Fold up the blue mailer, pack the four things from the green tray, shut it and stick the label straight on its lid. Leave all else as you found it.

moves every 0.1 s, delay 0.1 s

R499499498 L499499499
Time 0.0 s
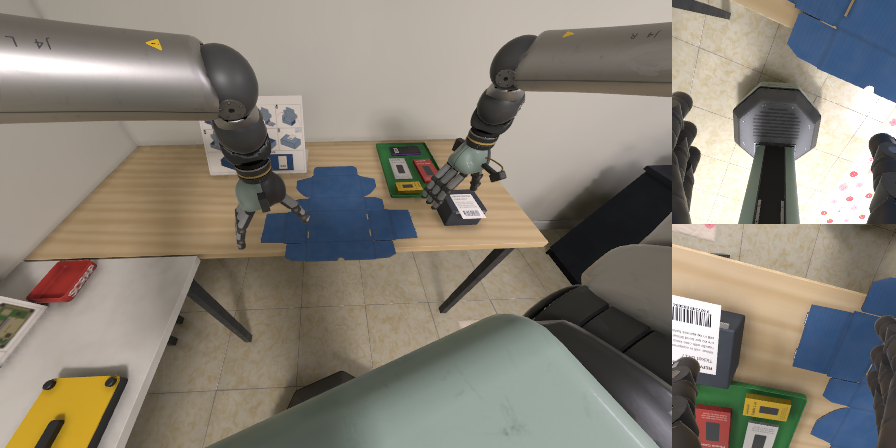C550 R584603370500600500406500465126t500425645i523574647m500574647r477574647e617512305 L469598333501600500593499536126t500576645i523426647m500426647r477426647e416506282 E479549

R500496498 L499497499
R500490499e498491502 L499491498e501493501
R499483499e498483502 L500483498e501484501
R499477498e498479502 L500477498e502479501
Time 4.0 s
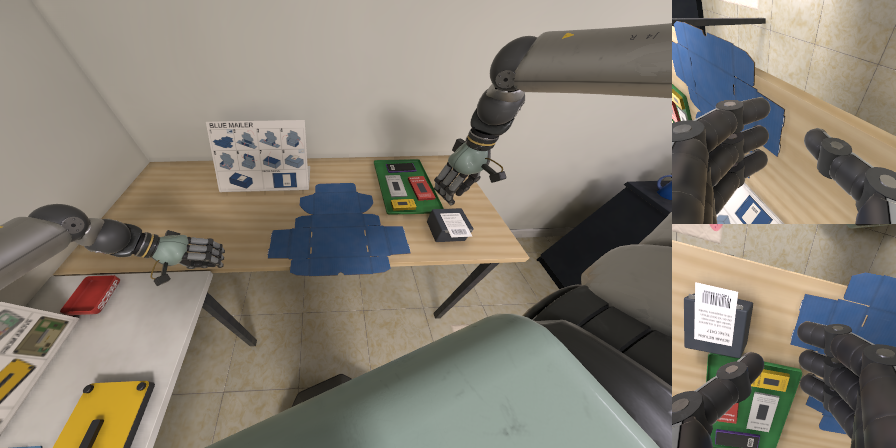C550 R584603370500600500406500465025t500475645i523518646m500518646r477518646e618512305 L414642338563574522427567485026t500525645i523481647m500481647r477481647e369565249 E479549

Rt500503499i500499500m500499500r500499500 Lt500497500i500501500m500501500r500501500
Rt500508498i500498499m500498499r500498499 Lt500492498i500502499m500502499r500502499
Rt500500501i500502501m500502501r500502501 L501499499500500500500t500499500i500498500m500498500r500498500
Lt500500501
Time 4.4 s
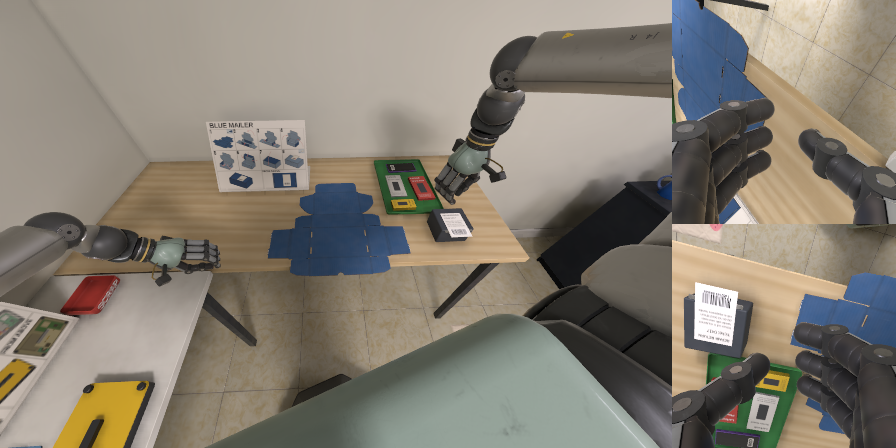C550 R584603370500600500406500465016t500482643i523516645m500516645r477516645e618512305 L412643338562574525431567473017t500519643i523484646m500484646r477484646e368568246 E479549

hold
Lt500502501
R500498498 L500498498
R500498497
hold
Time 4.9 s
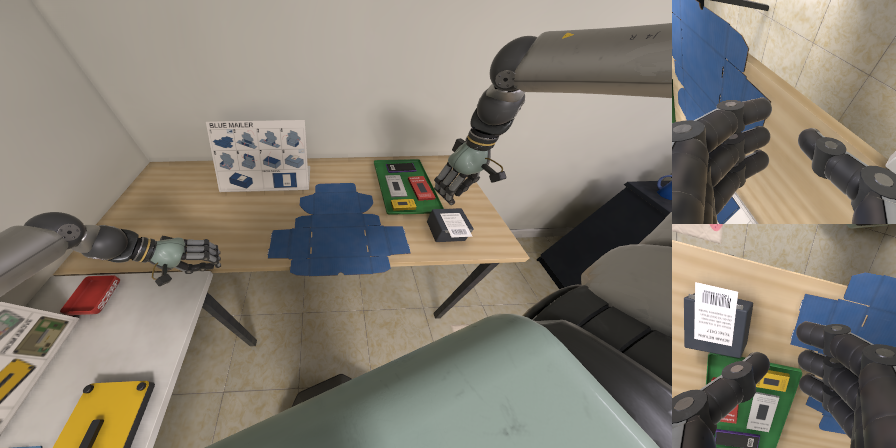C550 R584603370500600500406500465021t500480645i523518647m500518647r477518647e618512305 L412643338562574525431567473021t500520645i523482646m500482646r477482646e368568246 E479549

L501499498
hold
hold
hold
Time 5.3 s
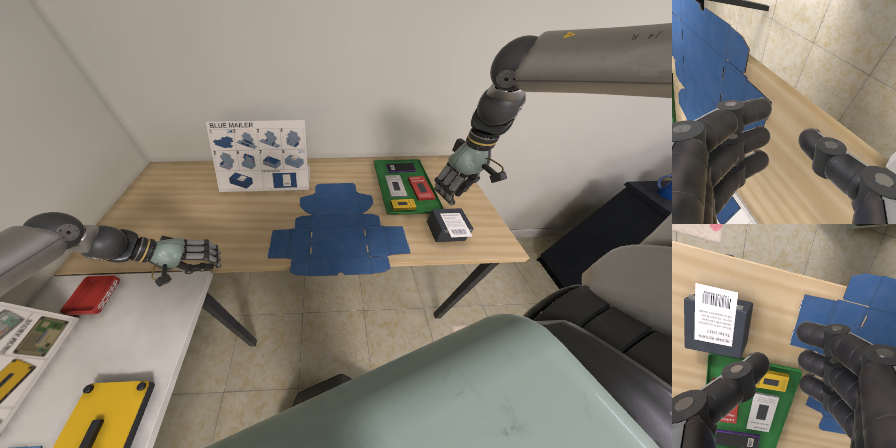C550 R584603369500600500406500465021t500480645i523518647m500518647r477518647e618512305 L413643337562574525431567473021t500520645i523482646m500482646r477482646e368567246 E479549

R502499498500501500500
R504500498500502501500
R507501498501503502500
R510502498501504503500e507505494 L500499499
R512503498501505504500e508506493
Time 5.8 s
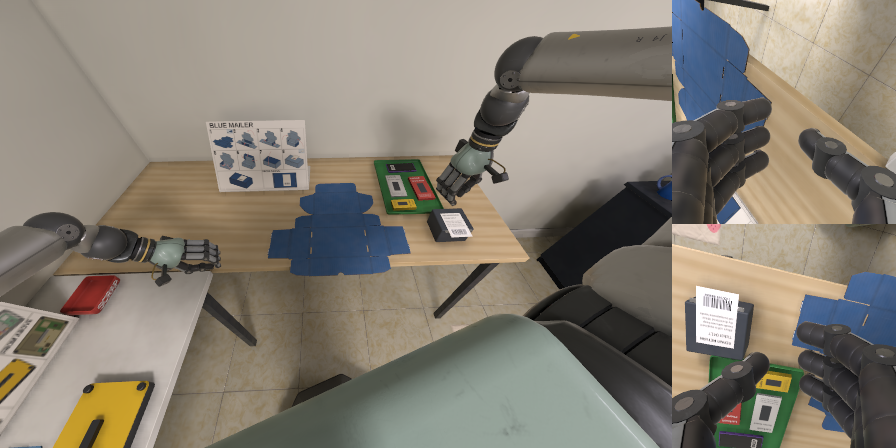C550 R586603369499600500405499468021t500480645i523518647m500518647r477518647e620513304 L413643337562574525431567473021t500520645i523482646m500482646r477482646e368567246 E479549

R513505497500507505500e510508492
R514508496500508506500e512511491
R514511496500508507500e513514490
R513513495500508508500e514517489 Le501496504
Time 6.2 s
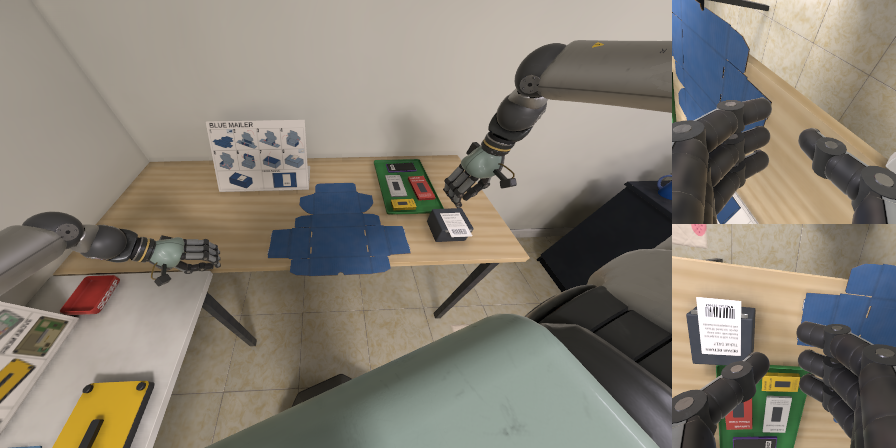C550 R591606368491600501403491477021t500480645i523518647m500518647r477518647e625517299 L412643337562574525431567473021t500520645i523482646m500482646r477482646e368567246 E479549

R511516495500509509500e515520489
R508519495500509510500e514524491
R503522495499508511500e513528492
R498525495498508512500
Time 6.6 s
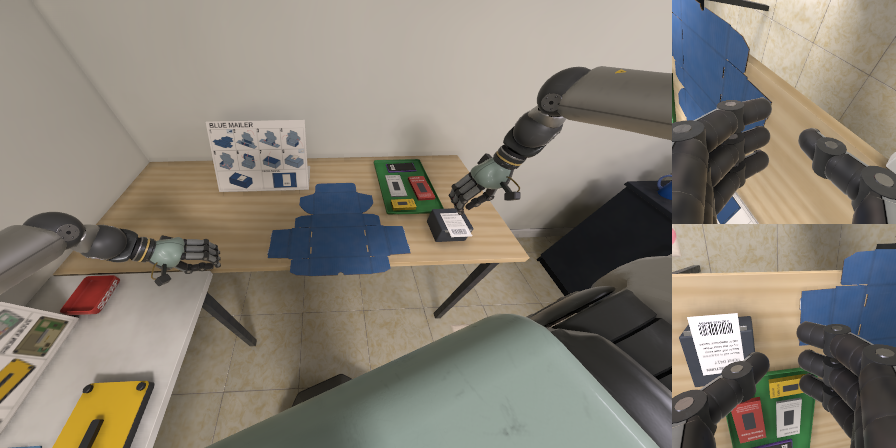C550 R596613367477597503403478490021t500480645i523518647m500518647r477518647e632526294 L412643337562574525431567473021t500520645i523482646m500482646r477482646e367566246 E479549

R492527495498507512500
R485529496498506512500e507535499
R477530498498505512500e505540502
R470530499497503513500e500541507
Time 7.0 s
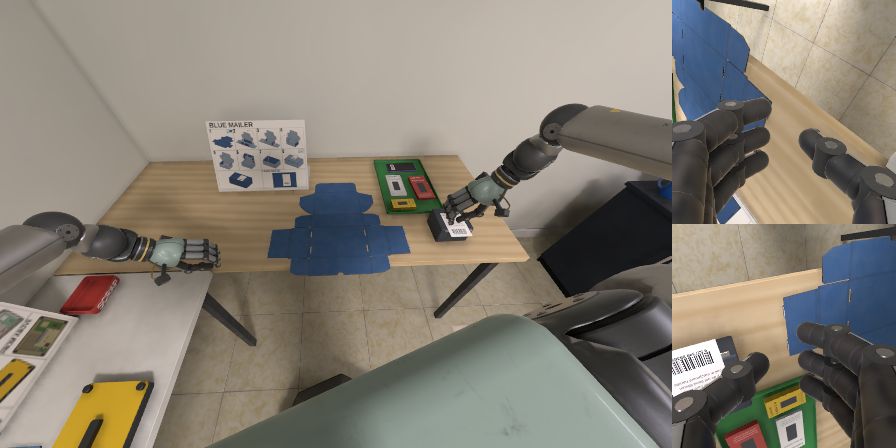C550 R593625366460592503408460502021t500480645i523518647m500518647r477518647e636540292 L412643338562574525431567473021t500520645i523482646m500482646r477482646e367566246 E479549

R463528500497501513500e496540509
R457527501497500512500e492538512
R451523503498498511500e488535518
R445520503498497511500e485532522
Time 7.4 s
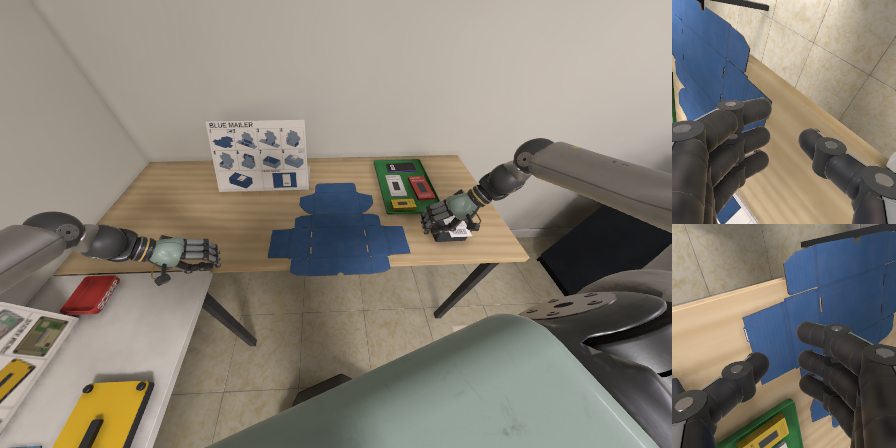C550 R578638366444583500418444507021t500480645i523518647m500518647r477518647e635556296 L412643338562574525431567473021t500520645i523482646m500482646r477482646e367566246 E479549

R443517502498496510500e482529524
R442513503498495508500e478524527
R442509503499493506500e475517528
R444504503500492505500e473513529
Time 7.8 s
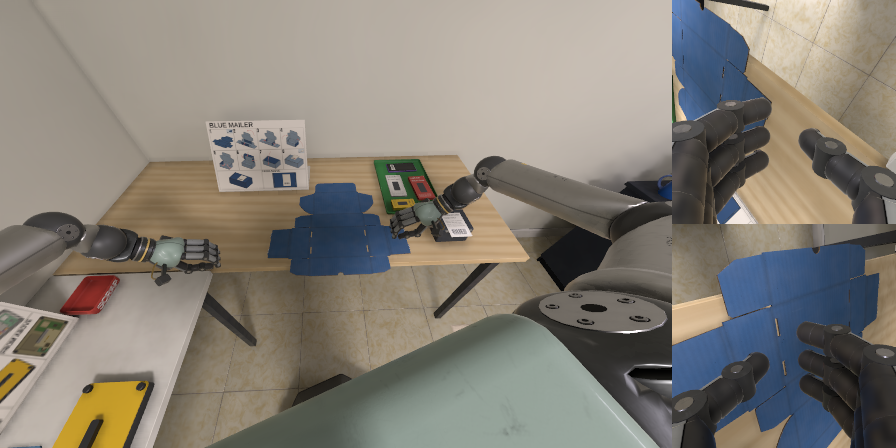C550 R553646368432573493427432504021t500480645i523518647m500518647r477518647e627568306 L412643337562574525431567473021t500520645i523482646m500482646r477482646e367566246 E479549

R448501502500493504500e473509529
R449500501501492503500e472505528
R454498501502492501500e472501527
R458496501502492500500e471497526
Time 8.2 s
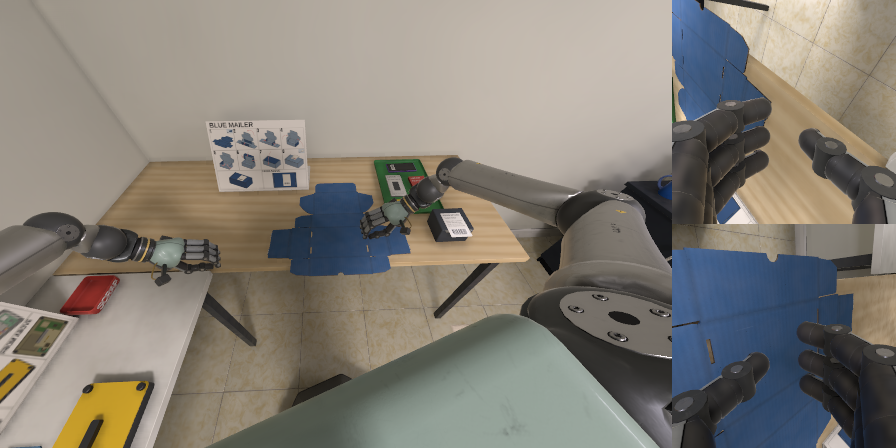C550 R530648369429569484431428496021t500480645i523518647m500518647r477518647e616572318 L413643337562574525431567473021t500520645i523482646m500482646r477482646e368566246 E479549

R463495500502493499500e473494523
R469494501503493499500e475492520
R472494501503493499500e475491519
R477494501503494498500e477490517
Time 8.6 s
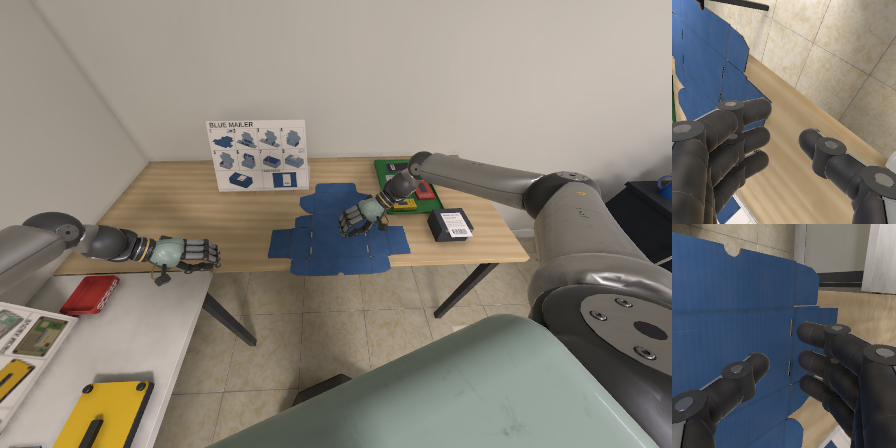C550 R513646370432570478432428485021t500480645i523518647m500518647r477518647e605570327 L413643337562574525431567473021t500520645i523482646m500482646r477482646e368566246 E479549

R481494502503496498500e480491515
R484494502503496498500e482490512
R488495501503496498500e484491510
R492496501502497498500e487493507
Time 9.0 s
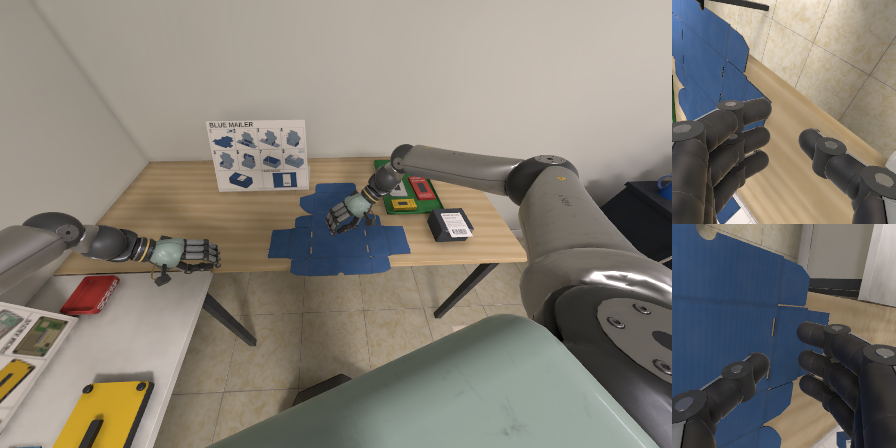C550 R504644371435572476431431477021t500480645i523519647m500519647r477519647e597565333 L413643337562574525431567473021t500520645i523482646m500482646r477482646e368566246 E479549

R494496501502498499500e490495506
R497498500e494497503
hold
hold
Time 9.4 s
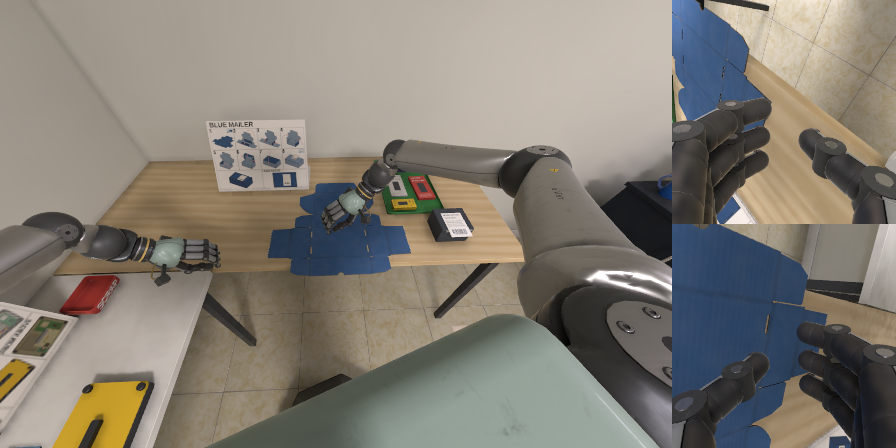C550 R501643372437574476431433473021t500480645i523519647m500519647r477519647e594562335 L413643337562574525431567473021t500520645i523482646m500482646r477482646e368566246 E479549

R500499499
hold
B501500498
B507498491
B518496479
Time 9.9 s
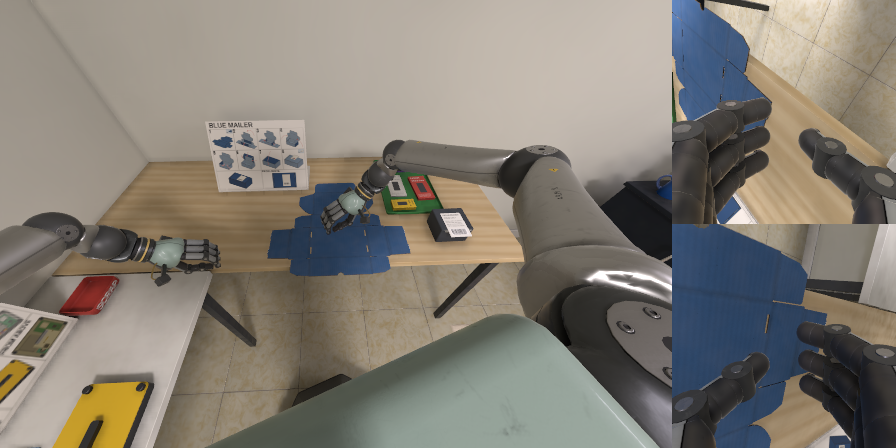C550 R501643372437574476431433473021t500480645i523519647m500519647r477519647e594562335 L413643337562574525431567473021t500520645i523482646m500482646r477482646e368566245 E479549

B528494467
B536491457
B543489449
R503499500500500500500 B546488445
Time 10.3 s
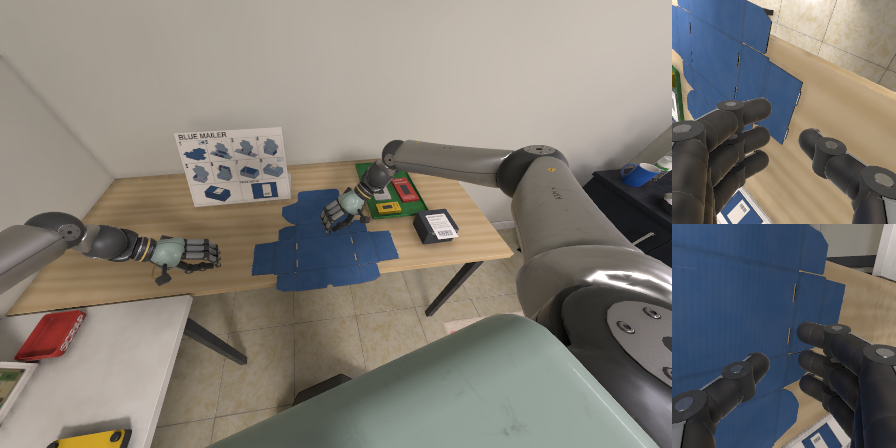C550 R501643373438574476431433473021t500480645i523519647m500519647r477519647e592563335 L413643338563574525431567473021t500520645i523482646m500482646r477482646e368566242 E479549

B544489446
B541489449
R501498496 B535491457
B526494468
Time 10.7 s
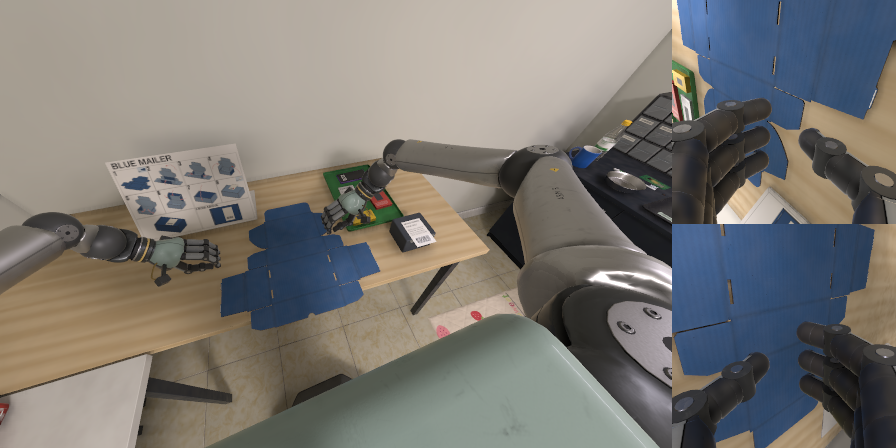C550 R501643372438574476431433473021t500480645i523518647m500518647r477518647e593562333 L413643337562574524431567473021t500520645i523482646m500482646r477482646e368566241 E479549

B517496478
hold
hold
hold
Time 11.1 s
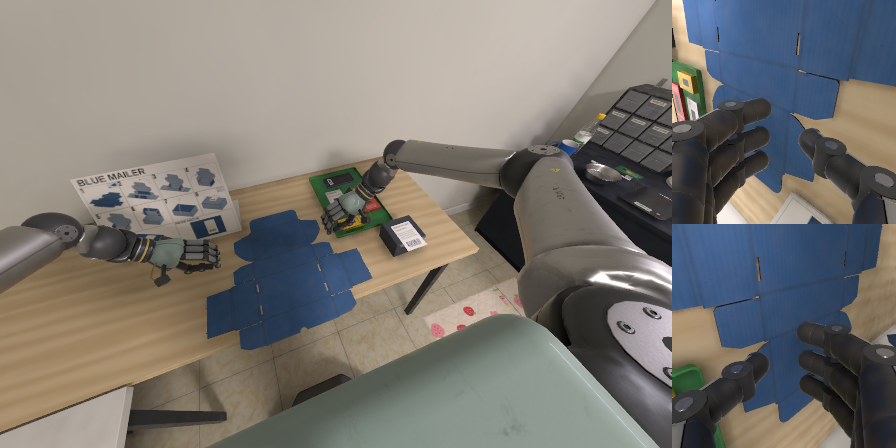C550 R501643371437574476431433473021t500480645i523518647m500518647r477519647e594562333 L413643336562574524431567473021t500520645i523482646m500482646r477482646e368566244 E479549

hold
hold
hold
hold
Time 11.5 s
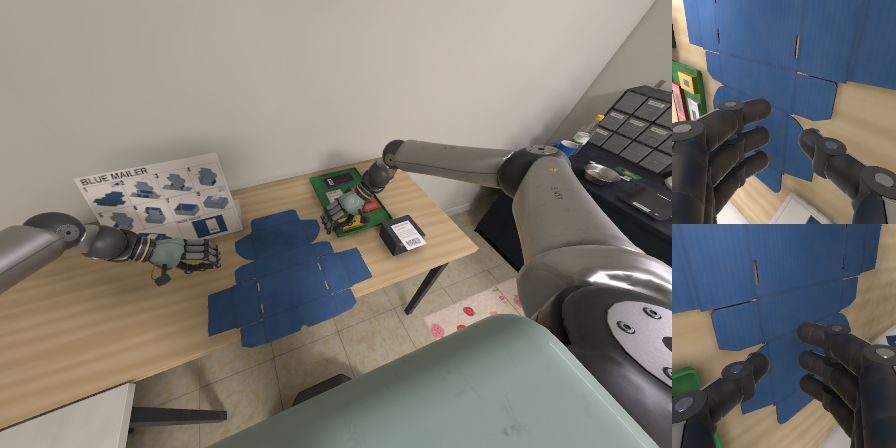C550 R501643372438574476431433473021t500480645i523519647m500519647r477519647e594562335 L413643337562574525431567473021t500520645i523482646m500482646r477482646e368566246 E479549

hold
hold
E510503
E534511
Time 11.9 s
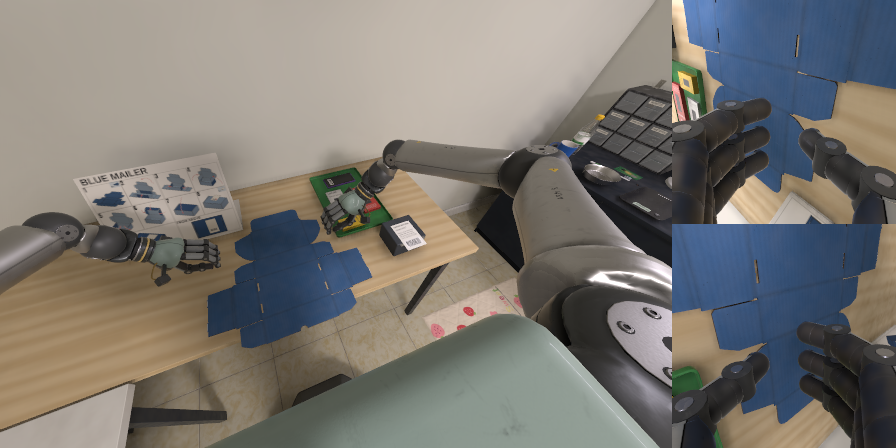C550 R501643372438574476431433473021t500480645i523519647m500519647r477519647e594562335 L413643337562574525431567473021t500520645i523482646m500482646r477482646e368566246 E480549

E561520
E576525
E569523
hold
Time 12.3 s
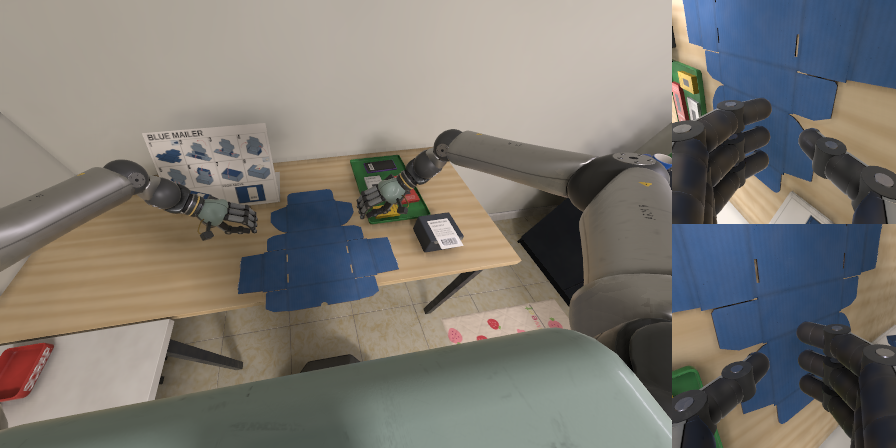C554 R535642369434574492426433491021t500480645i523519647m500519647r477519647e616561311 L441641357567574509426567491021t500520645i523482646m500482646r477482646e375565280 E494554

hold
hold
hold
hold
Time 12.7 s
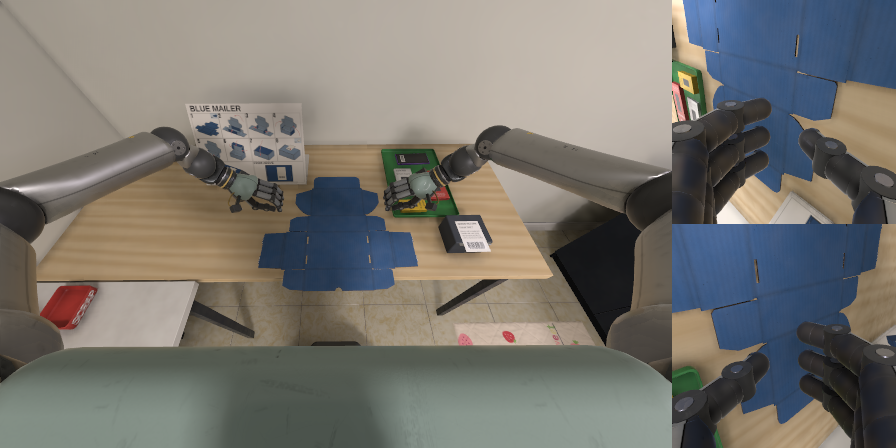C556 R550641366433574499426433499021t500480645i523519647m500519647r477519647e624560299 L455641364567574501426567499021t500520645i523482646m500482646r477482646e381564294 E500556

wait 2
R501517501 L506516501
R502535503 L511534503
R502542503 L512540504
R502539503 L511538504
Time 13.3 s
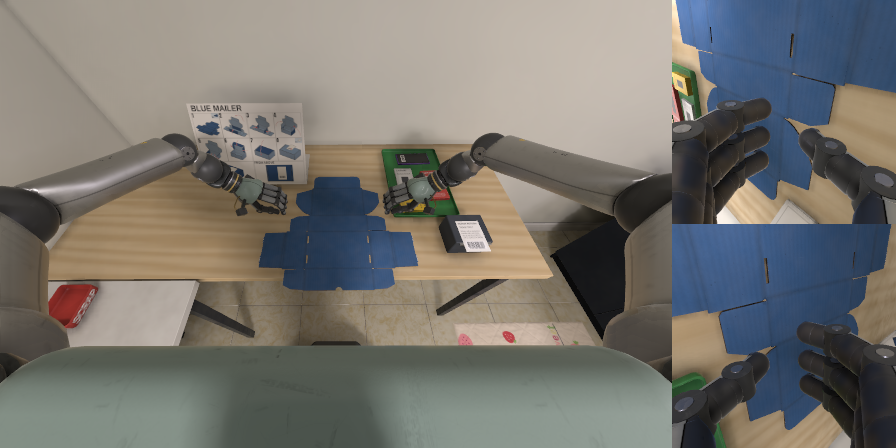C556 R551649367433574499426433499021t500480645i523519647m500519647r477519647e622564301 L458648365567574501426567499021t500520645i523482646m500482646r477482646e384568297 E500556

R501528501 L506527501
R500517499 L502517499
R499513498 L501513498
R500512499 L501512498
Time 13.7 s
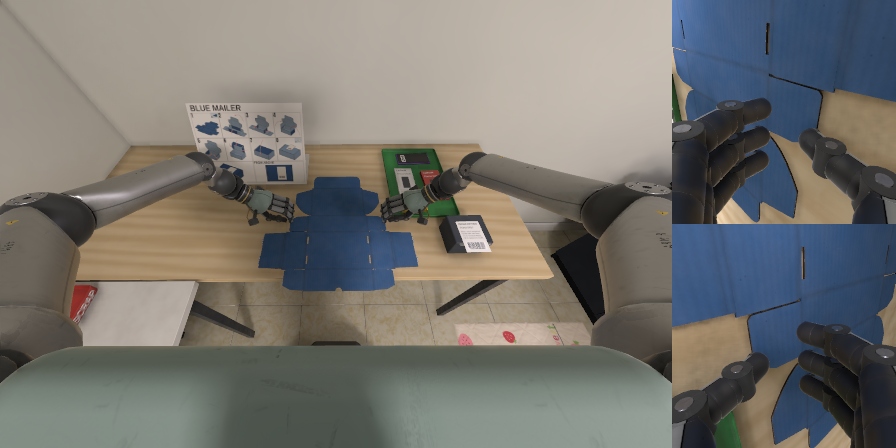C556 R551662367433574499426433499021t500480645i523519647m500519647r477519647e617570302 L461661366567574501426567499021t500520645i523482646m500482646r477482646e390574299 E500556

R500507499 L500507499
L500502500
R499499499
hold
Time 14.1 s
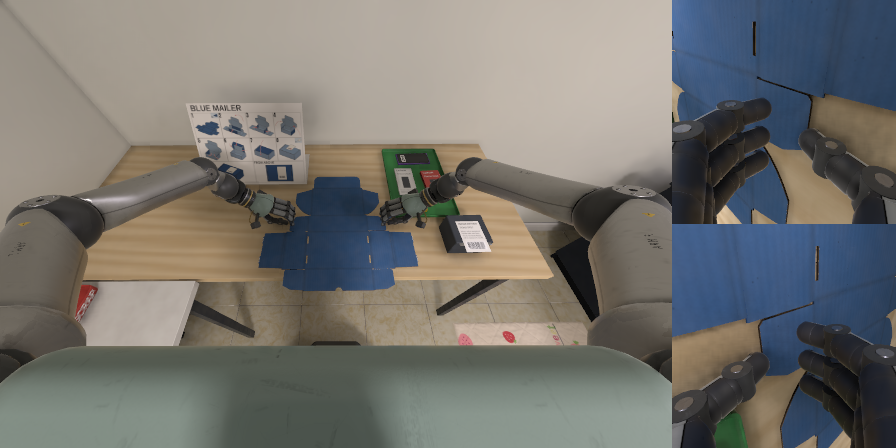C556 R551666367433574499426433499021t500480645i523519647m500519647r477519647e616572303 L461665366567574501426567499021t500520645i523482646m500482646r477482646e391576300 E500556

hold
R500501499 L500501499
R500503499 L500503499
R498504499 L502504499
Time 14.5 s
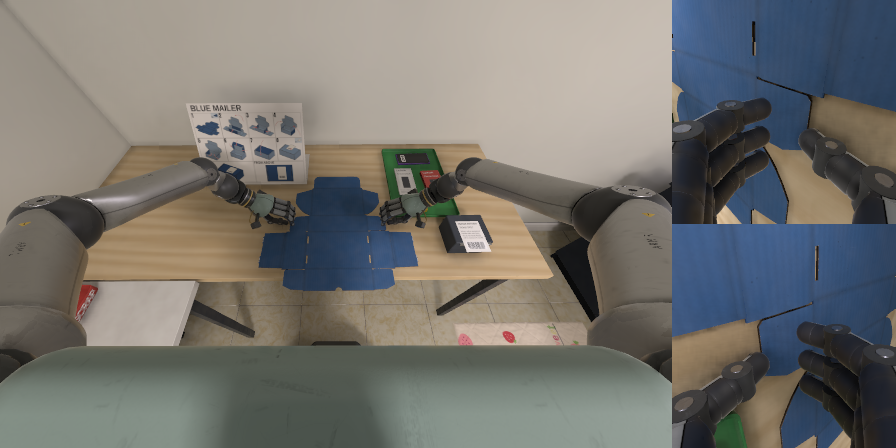C556 R551666368433574499426433499021t500480645i523519647m500519647r477519647e616573303 L461665367567574501426567499021t500520645i523482646m500482646r477482646e391576300 E500556

R496504499 L504503499
R495503499 L505502499
R494502499 L505502499
R494501499t500496501 L505502499
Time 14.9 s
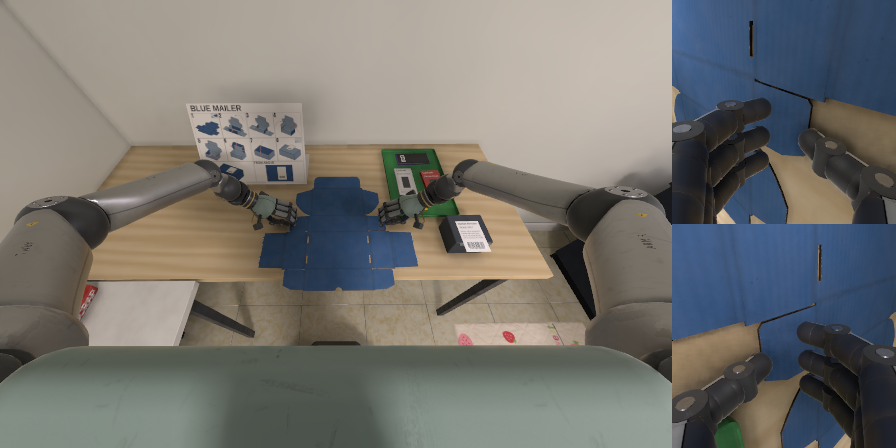C556 R550667368433574499426433499019t500482644i523519647m500519647r477519647e615574303 L462667367567574501426567499021t500520645i523482646m500482646r477482646e392577300 E500556

R493501498 L507501499
R492502498t500496502 L507501499
R493502499 L507501499t500501501
Rt500497502 L507502499500501499500
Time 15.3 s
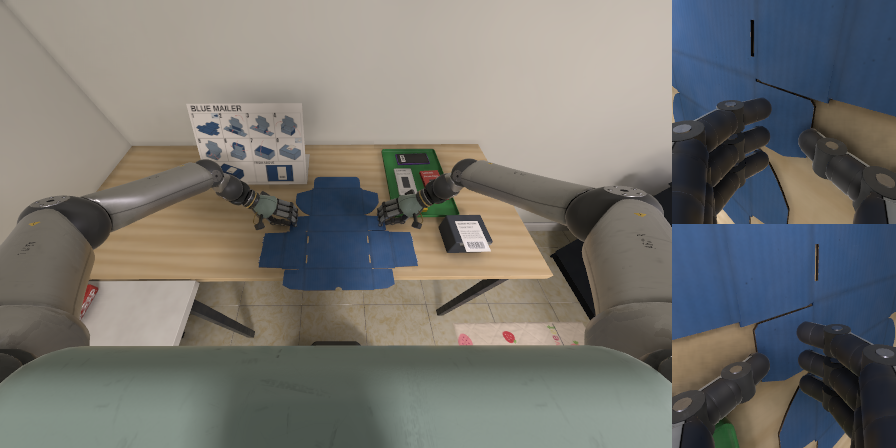C556 R549667368434575500425434499021t500480644i523519647m500519647r477519647e614574304 L463667367566575502425566499021t500520644i523482646m500482646r477482646e393577301 E500556

hold
hold
R493499498 L507498499t500501502
R492496498500499502500 L508495499500502499500
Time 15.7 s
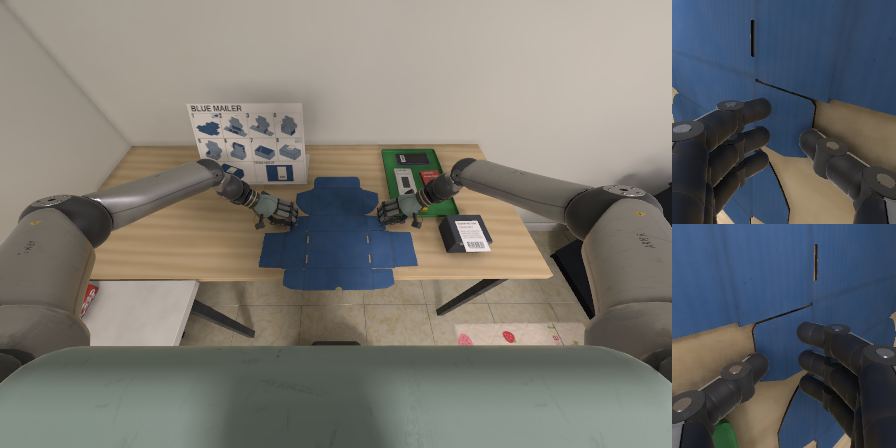C556 R549667369434575500425434500022t500479644i523519647m500519647r477519647e614573305 L463667367566575501425566499022t500521644i523482646m500482646r477482646e393577302 E500556

R492493498t500499502 L508492499
R492491498500499501500t500501501 L508490499500501499500t500497500
R491488498501499498500t500504500 L510487499500500502500
R489485498501500494500t500508499 L512484498500501506500t500492498
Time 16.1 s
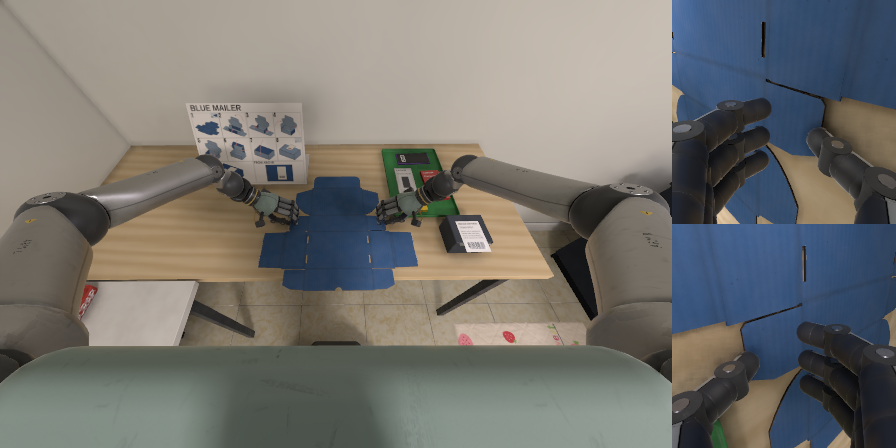C556 R547664368435576499424435499029t500471647i523519647m500519647r477519647e615572303 L464664367565576500424565499028t500527647i523482646m500482646r477482646e393576301 E500556

R485485498500500489500t500511498 L516484498500501511500t500490498
R481485499500499485500t500513497 L520486499500501515500t500488497
R477487499501499483500t500515496 L523487499500501517500t500487497
R475490499501499483500t500516496 L525490499500501517500t500485496
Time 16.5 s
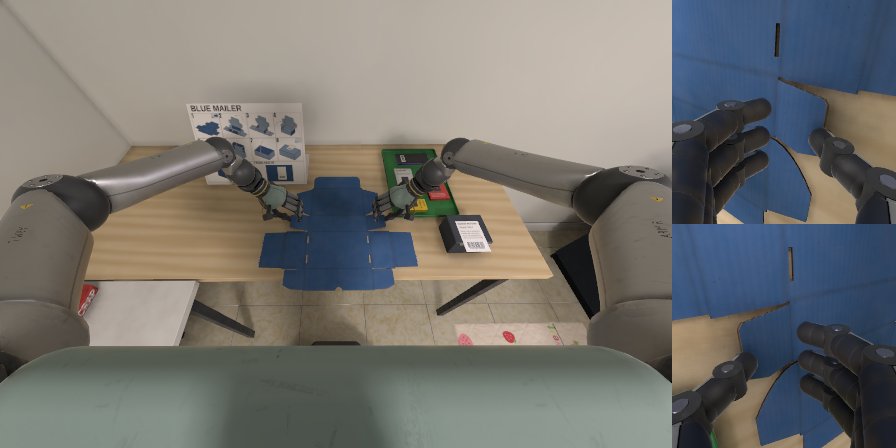C556 R543658368452588500412452500031t500470647i523519647m500519647r477519647e613566307 L468658367548588500412548499029t500528647i523482646m500482646r477482646e395570306 E500556

R474493499500499484500t500518495 L526493499500501516500t500484496
R473496499500499485500t500518495 L527496499500501515500t500483495
R473499499500499487500t500519495 L527500499500501513500t500483495
R475504499500499493500t500517495 L524504499500501507500t500485496
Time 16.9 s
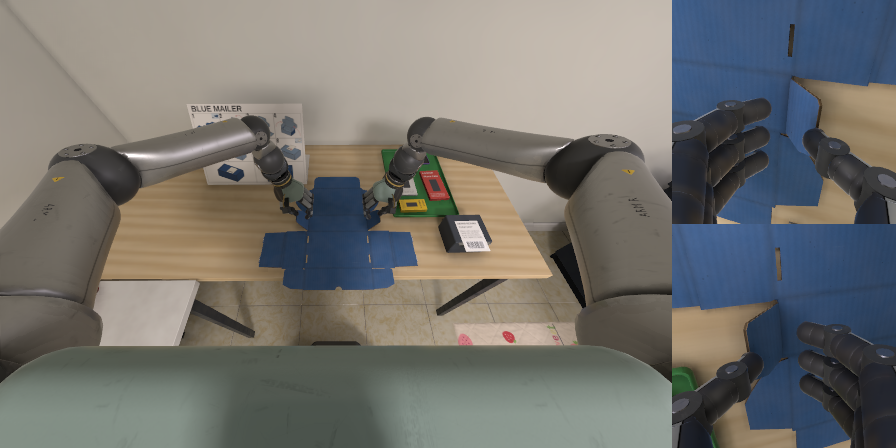C556 R536654369477597500403477499023t500477645i523519647m500519647r477519647e600559317 L476653368523597500403523499021t500521644i523482646m500482646r477482646e409564316 E500556

R480508499500499505500 L519507499499501496500
R485507498499500514500t500501501 L514506499499501486500t500501502
R489504498500500519500t500494504e521515490 L511504498500500481500t500507504
R488505497500500520500t500490506e520516488 L511505498501500480500t500511506
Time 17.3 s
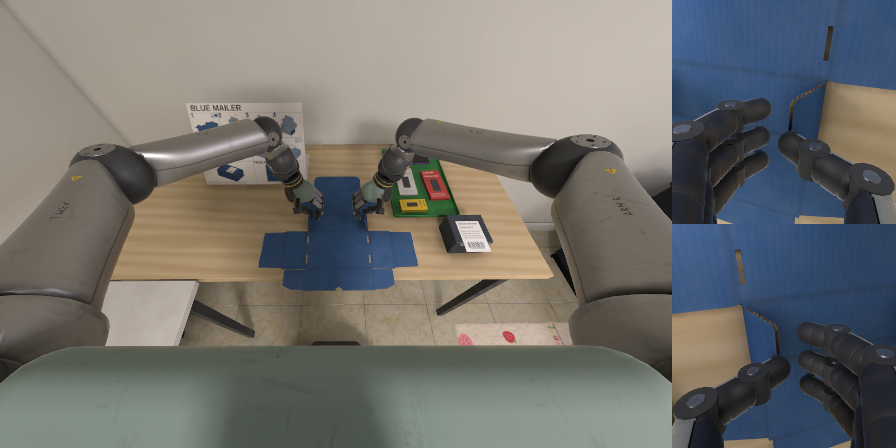C556 R528654368472596499404472499005t500495638i523519647m500519647r477519647e596560317 L484654367528596499404528500006t500505639i523482646m500482646r477482646e414565317 E500556

R488510497500500519500t500487506 L512510497500500481500t500513506
R488516498500500519500t500485506 L512516498500500481500t500516506
R491520498499500519500t500483506 L508521498500500481500t500517506
R494519499500500518500t500487503 L506520499500500482500t500513503
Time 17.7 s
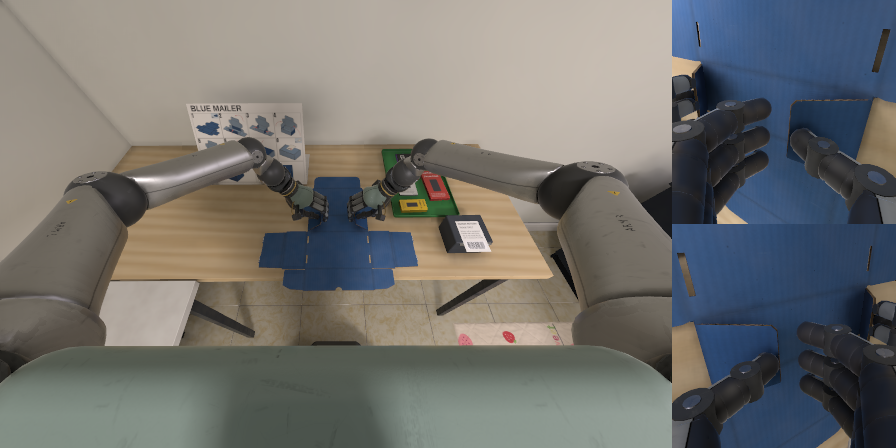C556 R522659367444583499417444499016t500485644i523519647m500519647r477519647e603569312 L490659367556583500417556499017t500517645i523482646m500482646r477482646e406574311 E500556

R499517499500500512500t500490502 L501517499500500489500t500509502
R502514498t500493501 L498513498501500496500t500507501
R501508498 L498508498t500506501
R500507498 L499507498
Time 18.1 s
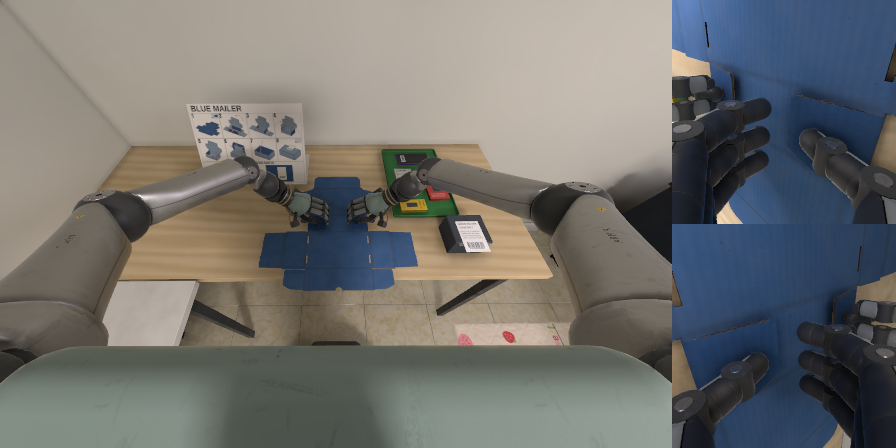C556 R521665368432574499426432499022t500479645i523519647m500519647r477519647e604577309 L491664367567574500426567500022t500521645i523482646m500482646r477482646e405581308 E500556

hold
Lt500509502
hold
Rt500490503 Lt500510503
R498501498 L502500498t500513503i500497501m500497501r500497501
R495486498t500489503 L506478497t500518502i500494500m500494500r500494500e496488503
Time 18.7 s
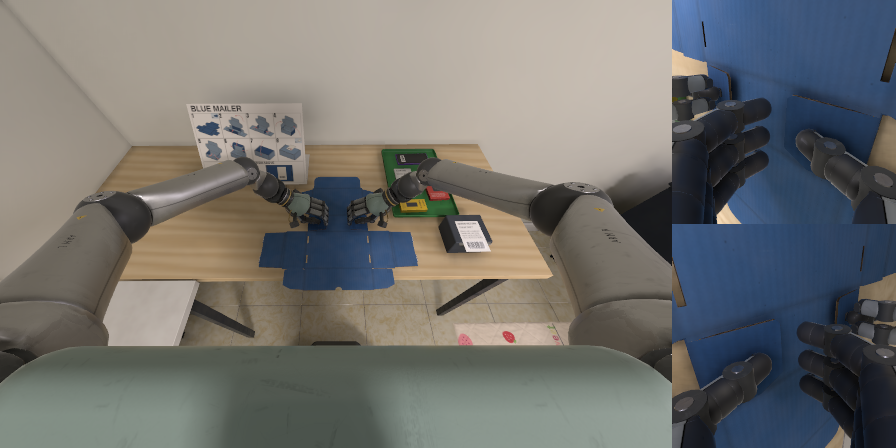C556 R521665368433574499426433499019t500481644i523519647m500519647r477519647e604577310 L490665368567574500426567500019t500518644i523482646m500482646r477482646e405582308 E500556

R492469497 L509455494499499500500t500522501i500491500m500491500r500491500e488479501
R493457495 L503447482500495500500t500517500
R495458489500501499500t500499500 L494456466500489500500t500501499
R491472479500507495500t500506499 L488473452500483500500t500493499
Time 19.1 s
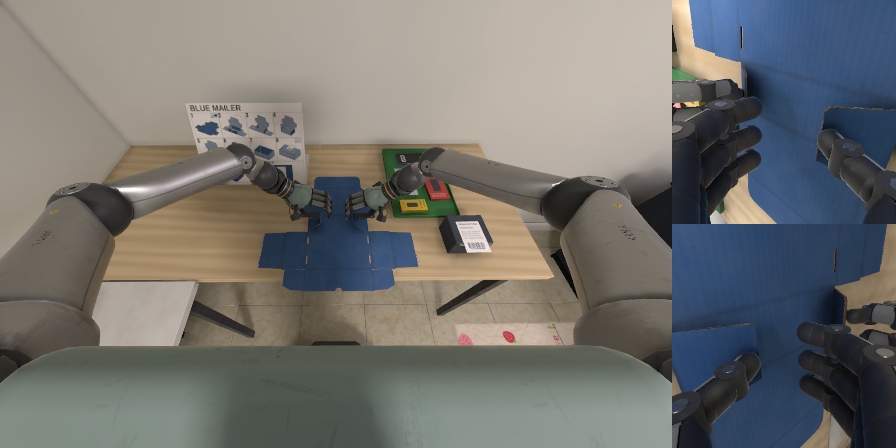C557 R519655366433574499426433499029t500472647i523519647m500519647r477519647e607572308 L492650363567575502426567497046t500537646i523474646m500474646r477474646e398575305 E500556

R486489471499514491500t500507498e510495495 L488490444500478500500
R483504467498518488500t500507499 L498504440500476500500
R483512469498519488500t500504499 L510512441501476499500e483516470
R489524476499514492500 L517516441501476499500t500498500e495521479
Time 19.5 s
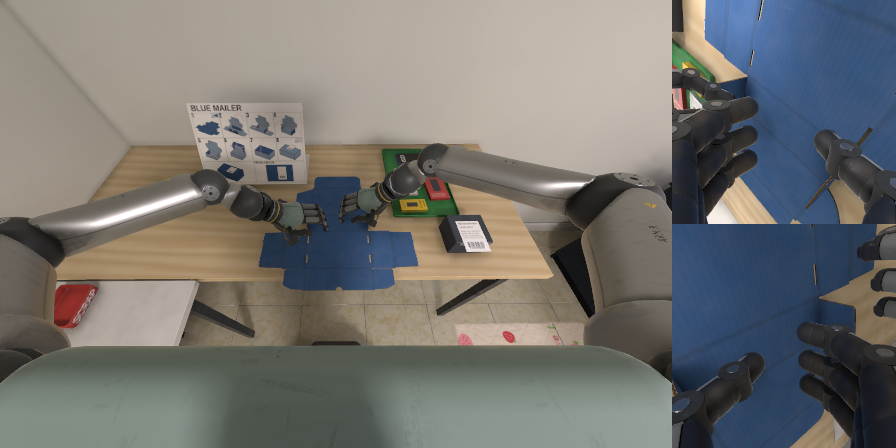C556 R514648357443582509419443514024t500477645i523519647m500519647r477519647e612570307 L489644342562575523430566474042t500532645i523472646m500472646r477472646e380578288 E500556

R493532486500507496500 L519517441500476500500
R498527494 L515513454500481500500
R500517497 L511510467501487500500
R500511499 L509508473501490500500
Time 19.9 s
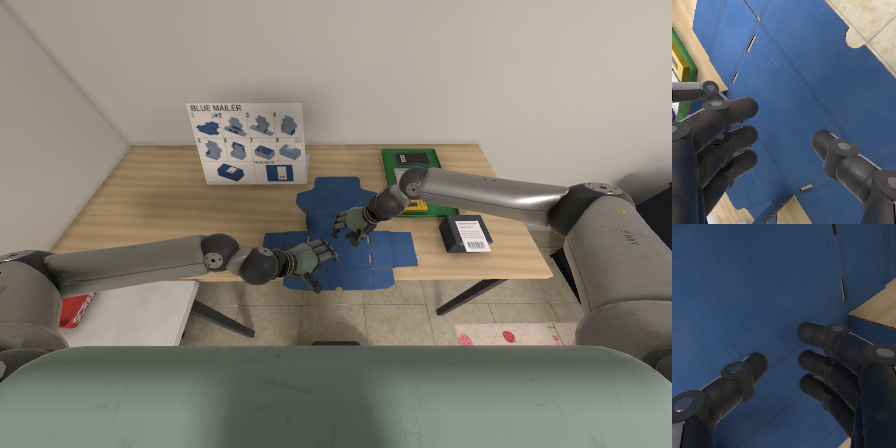C556 R510660350452586515418450526022t500479645i523519647m500519647r477519647e609576307 L496650319552574542443567452040t500530645i523472646m500472646r477472646e380589280 E500556

R500510499 L509507474501490500500e509529480
R500510499 L509507476501490500500e511534473
R500508499 L507512479500492500500e514535470
R501505499 L506515484501493500500e517534473
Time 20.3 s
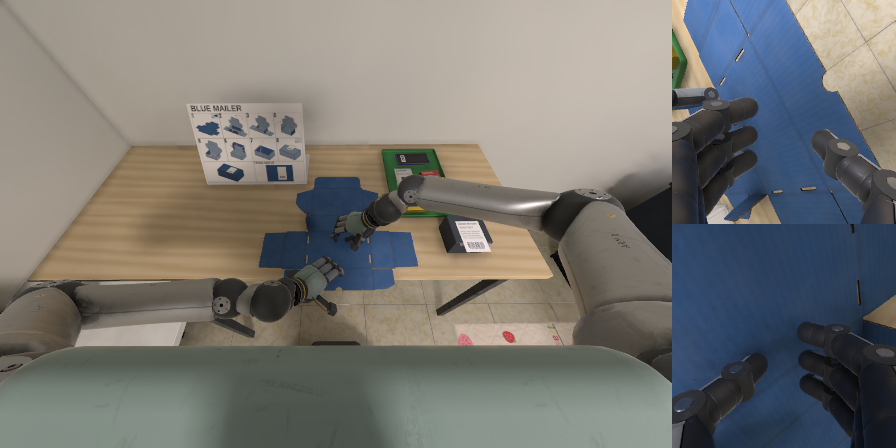C556 R510665350452586515417450525022t500479645i523519647m500519647r477519647e608579307 L499654309545574549450567445040t500530645i523472646m500472646r477472646e384602271 E500556

R501504499 L505516487501494500500e523534475
R500505499 L503519489501494500500e523529477
R500506499 L502526495
R500508500 L500531503
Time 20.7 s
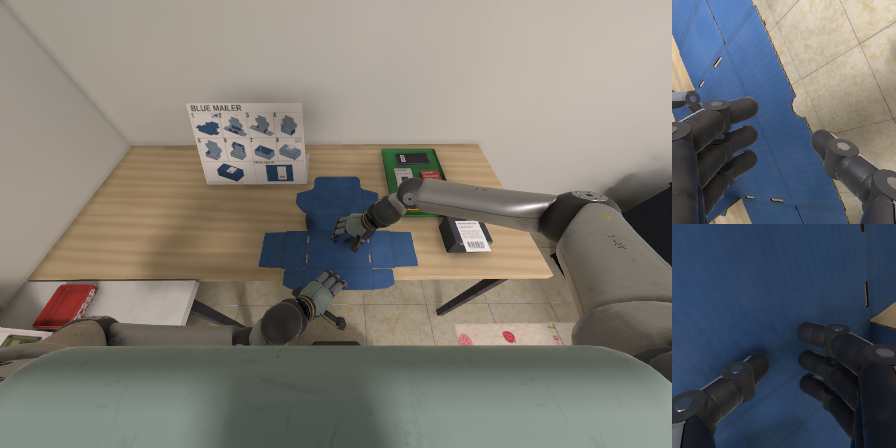C556 R511667350452586515417449525020t500481644i523519647m500519647r477519647e607579307 L501661302539575553457566438040t500530645i523472646m500472646r477472646e392615260 E500556

R500510500 L500526511
R500511500t500494503 L500517515
R501511499t500491504 L499507518
R501512499t500487505 L499501517500500500500
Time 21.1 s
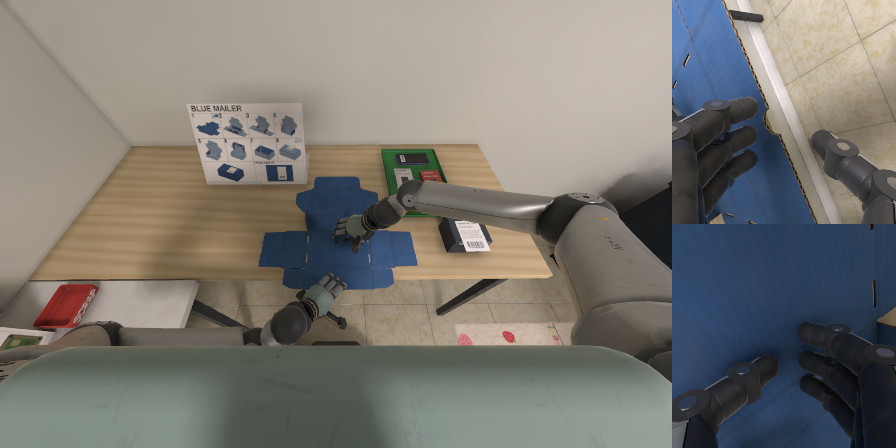C556 R511669351452586515418449525014t500487641i523519647m500519647r477519647e607580307 L501672305539574555458567439040t500530645i523472646m500472646r477472646e393616260 E500556

Rt500484506 L500499510
Rt500480508
R499509499t500478509
Rt500475509
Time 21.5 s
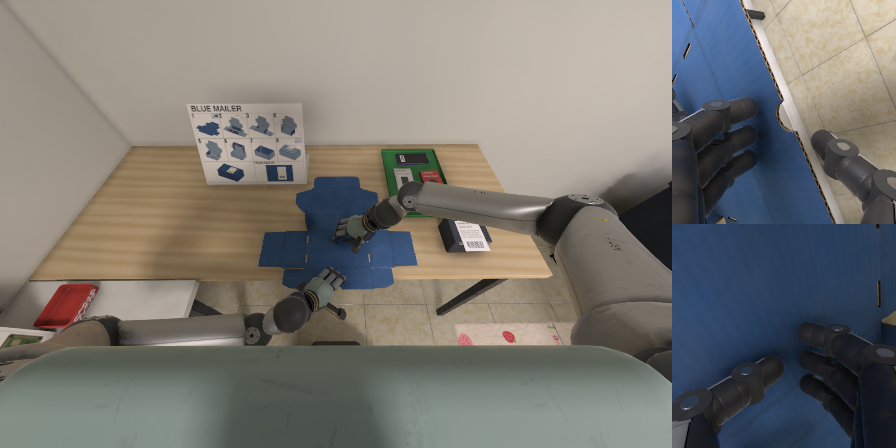C556 R511670351451586515418449525010t500491639i523519647m500519647r477519647e607581307 L501673311538574555458567439040t500530645i523472646m500472646r477472646e392615262 E500556

Rt500473509
Rt500471509
Rt500469508 L499500502
Rt500467508 L500500502
